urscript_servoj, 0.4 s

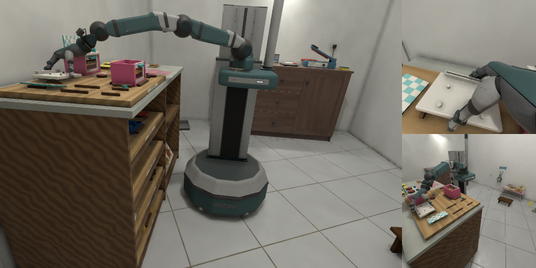R joints 63 69 34 28 46, 480 -740 847, 53 -8 -84, -14 -99 1, 96, tips 15 -13 123, 21 105 124, 4 102 125. Torso joints 489. Base. Camera 1357 -103 1012, -92 -6 -39, -9 99 6
servoj([1.0956, 1.2048, 0.5995, 0.4952, 0.8092])
rq_move(0)
set_thumb([0.015, -0.013, 0.123])
set_index([0.021, 0.105, 0.124])
set_middle([0.004, 0.102, 0.125])
set_torso([0.489])
set_base([0.000, 0.000, 0.0000])

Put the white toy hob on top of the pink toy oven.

servoj([1.0922, 1.1115, 0.7289, 0.4525, 0.8119])
rq_move(40)
set_thumb([0.015, 0.011, 0.127])
set_index([0.020, 0.090, 0.128])
set_middle([0.004, 0.093, 0.126])
set_base([0.000, 0.000, -0.0001])
